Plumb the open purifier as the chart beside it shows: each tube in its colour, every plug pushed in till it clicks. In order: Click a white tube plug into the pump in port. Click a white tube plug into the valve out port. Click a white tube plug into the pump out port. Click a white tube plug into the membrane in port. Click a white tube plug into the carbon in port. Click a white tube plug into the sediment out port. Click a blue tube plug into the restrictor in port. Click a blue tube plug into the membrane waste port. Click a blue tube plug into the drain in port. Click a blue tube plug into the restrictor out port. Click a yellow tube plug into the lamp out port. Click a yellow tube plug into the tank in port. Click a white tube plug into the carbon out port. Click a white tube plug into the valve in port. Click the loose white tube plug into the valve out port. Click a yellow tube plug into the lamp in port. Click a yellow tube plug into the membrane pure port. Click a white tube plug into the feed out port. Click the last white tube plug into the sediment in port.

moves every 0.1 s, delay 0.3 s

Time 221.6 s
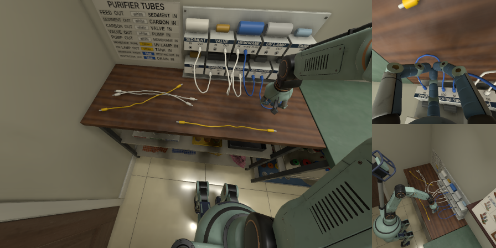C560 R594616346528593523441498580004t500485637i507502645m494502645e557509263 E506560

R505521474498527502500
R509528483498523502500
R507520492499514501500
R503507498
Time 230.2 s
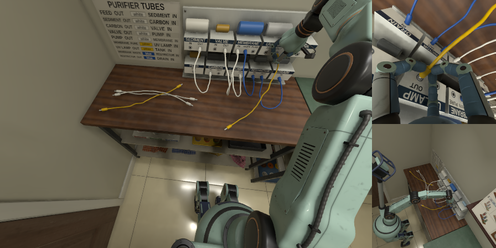C560 R602592396497594534400500492007t500475631i505499632m495499632e573535294 E506560

R498499507506494499500
R498499509507493499500t500512493
R498499510505494499500
R498499510
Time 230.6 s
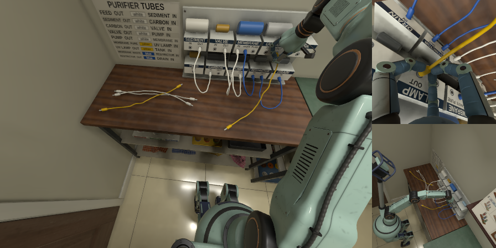C560 R601592397497592538401502487008t500475631i505499632m495499632e572533292 E506560

R497500510
R497500511m522491478
hold
R497500511
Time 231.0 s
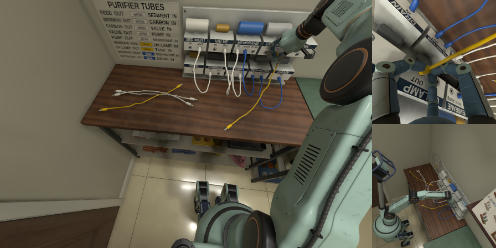C560 R601591398495590543402504481008t500474631i505499632m495499632e572532291 E506560

R497500509
R497500506
R497500504
hold
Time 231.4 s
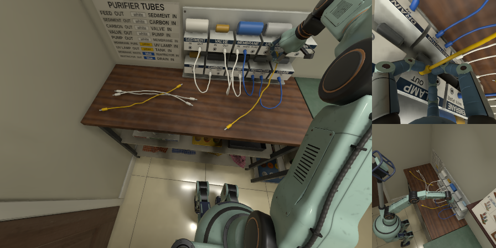C560 R601591399495590544402504481008t500473631i506499632m496499632e572533292 E506560

hold
hold
Rt500501507i490499500m497502505
Rt500503509
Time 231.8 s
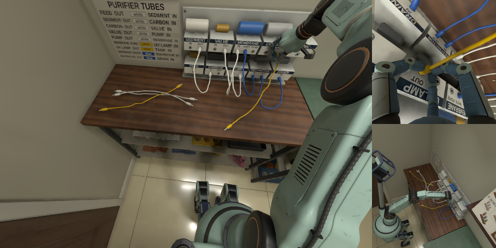C560 R601591399495590544402504481009t500473632i506499632m496499632e572532291 E506560

Rt500507508i490499500m498503505
Rt500508505i493499501m500504504
Rt500509500i494499501m500503504
Rt500508496i496499502m500502504
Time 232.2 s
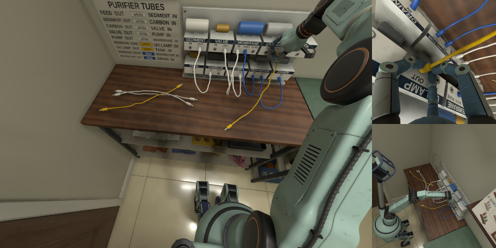C560 R601591399495590544402504480011t500472640i504500636m493500636e572532291 E506560

Ri497499503m499500503
Ri498500502m499498500
Ri499500501m498495497
Rt500506497i498500500m495493496
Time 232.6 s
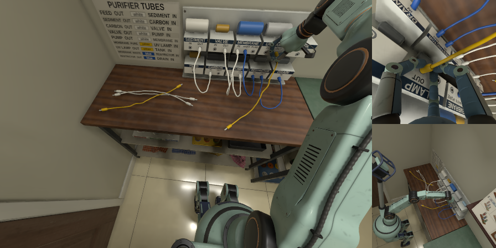C560 R601591399495590544402504480010t500475643i505502642m493504642e572532291 E506560

Rm493492497
Rm492491496
R497500502m491492498
R496490496500501500500m490493500
R495478488500503501500m489495504
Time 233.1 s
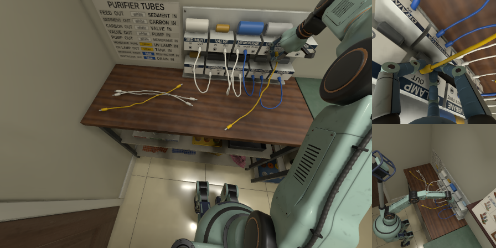C560 R601591399495590544402504480010t500474641i506502645m494502638e572532291 E506560

R494470478500506502500m493499505
R494469469499510503500m502505504
R494473466499517506500m509506503
R491478466498523510500m511504501
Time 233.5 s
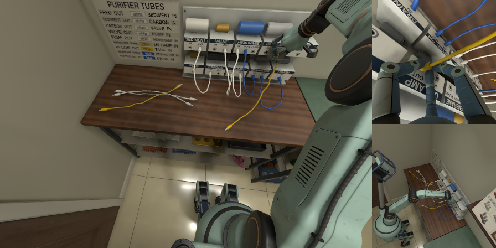C560 R600587396495589545402504481014t500475641i504502644m486495637e571528287 E506560

R489484470498527512500m509502501
R489491476498529513500m505501502
R489496480498531514500m504501501
R489499482498530514500
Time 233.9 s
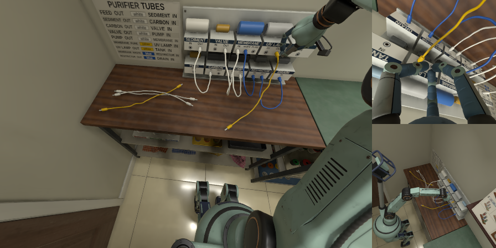C560 R597575382498589545400495505007t500480639i504502644m490501642e566517274 E506560

R489499481498530514500
R490498481498530514500
R491498481498530513500
R491499481499530513500
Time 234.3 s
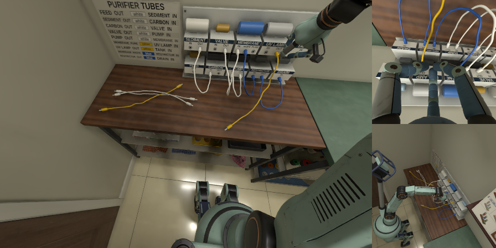C560 R593573373499590543416476548006t500481639i506503645m493502645e561511265 E506560

R491500480499531513500
R491500480499531513500
R491499480499531513500
R491499479500531513500
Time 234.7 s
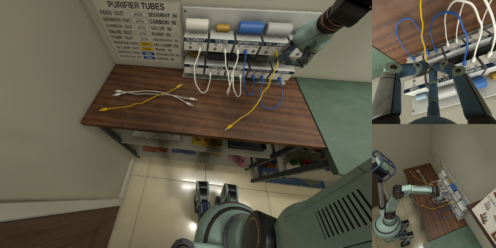C560 R589573364500591542451464579006t500481639i506503645m493502645e557507257 E506560

R492500478500531513500
R492500478500531513500
R491501477500531513500
R491501477500531512500
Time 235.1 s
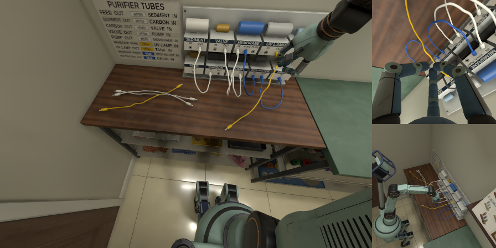C560 R585572355502591541500459591006t500481639i506503645m493502645e554504249 E506560

R491503478500531512500
R490507480499531513500
R489513482498530513500
R488518485497530513500
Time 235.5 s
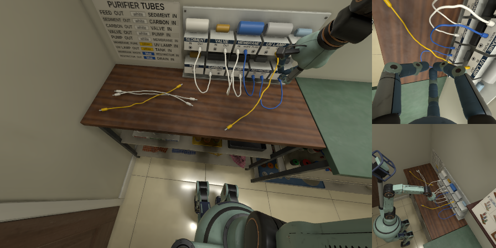C560 R582573345503592540548464580006t500481639i506503645m493502645e550502240 E506560

R488525489495530513500
R487532492494529513500
R486536494492530512500
R485537494491530512500
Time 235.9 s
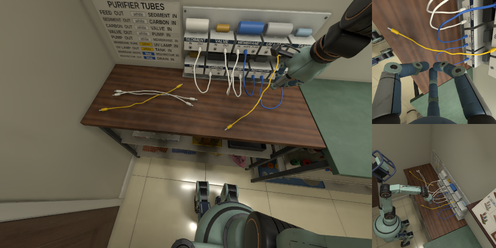C560 R577578337503593536584478549006t500481639i506503645m493502645e548501234 E506560

R484537494491530511500
R484537493491530509500
R484537493491530508500
R483537494490531506500
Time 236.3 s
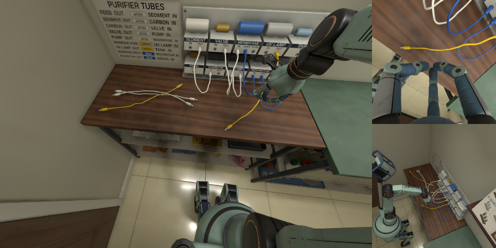C560 R571593333499597524600499508006t500481639i506503645m493502645e550502239 E506560

R482538494489532505500
R482538494490532504500
R483538492490531503500
R485536491490528501500
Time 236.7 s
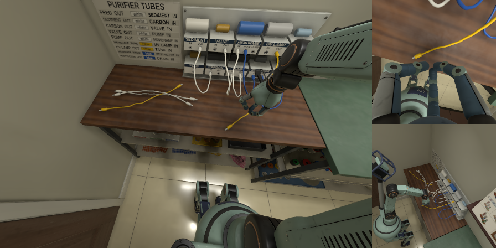C560 R564609330496599511592508462006t500481639i506503645m493502645e552504249 E506560

R491522494493517500500
hold
R500500500500501500500
hold
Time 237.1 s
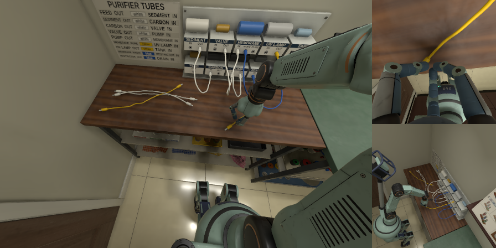C560 R556626326495600497566502425006t500481639i506503645m493502645e553508261 E506560

hold
hold
hold
Rt500486508
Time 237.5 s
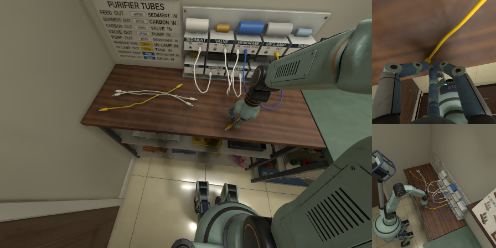C560 R556628326495600495562499421006t500481639i506503645m493502645e553509263 E506560

Rt500483508
Rt500485506
hold
hold
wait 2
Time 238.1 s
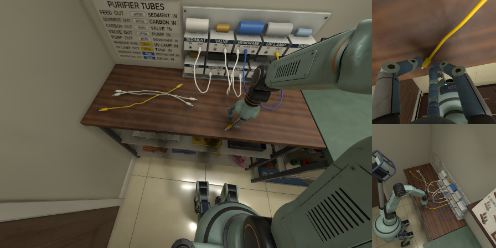C560 R556628326495600495562500421017t500465646i506503645m493502645e553509263 E506560

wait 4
R499500499
hold
hold
hold
R499510498498502504500t500498494i497499487m503500488
R497520497496503506500
R498521497497503505500t500499495
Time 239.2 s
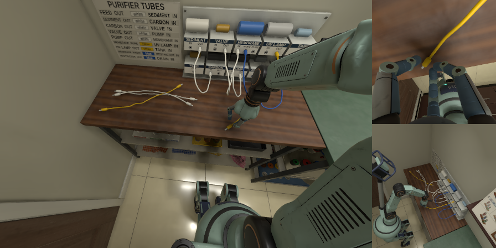C560 R555628325495600495562500421018t500463647i506503645m493502645e553509263 E506560

R499516498498502504500t500503494
R499513499t500504494
R500511500i497500498
R500507500t500503497m502501499
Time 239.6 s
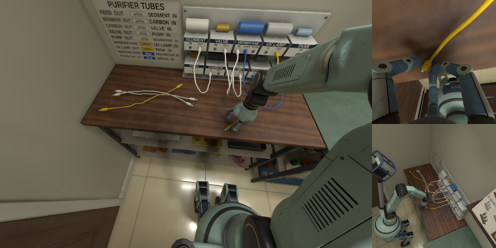C560 R554634324488599491559500419019t500461641i506502635m494501634e554511267 E506560

Rt500503497i498500498
Rt500504498
Rt500504499
hold
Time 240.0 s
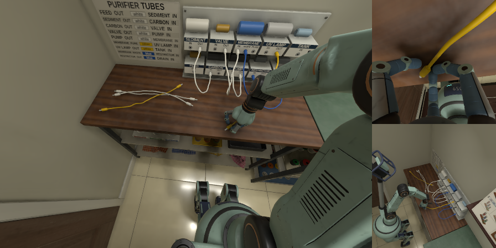C560 R554638324486599491558500419016t500466635i506502634m494501634e555513271 E506560

hold
hold
hold
Rt500498501i498500498
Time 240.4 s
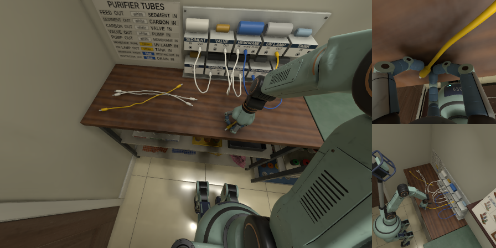C560 R554639324486599491558500419013t500471633i507503634m494502633e555513271 E506560

Rt500501500i492497494m507497494
Rt500501500i497499499m502500499
Rm501501500
hold
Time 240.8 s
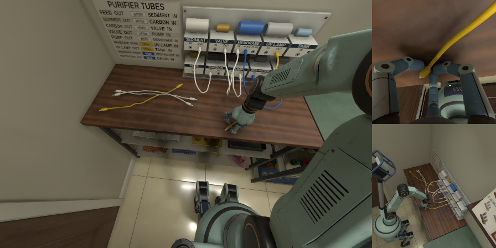C560 R554639324486599491558500419013t500470633i507503634m494502633e555513271 E506560

hold
Ri497500498m503501499
hold
Rt500498500i494498495m506499496
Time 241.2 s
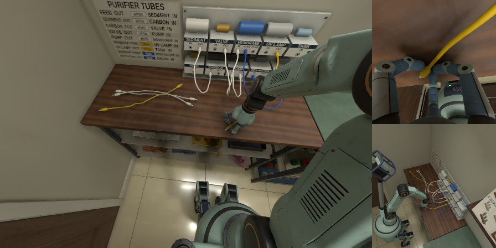C560 R554639324486599491558500419012t500471633i507502634m494502633e555513271 E506560

Rt500506497i485493487m514494488
Rt500513494i478489479m521490480
Rt500515492i477489476m522490477
Rt500512494i478491478m522491479
hold
Rt500511494
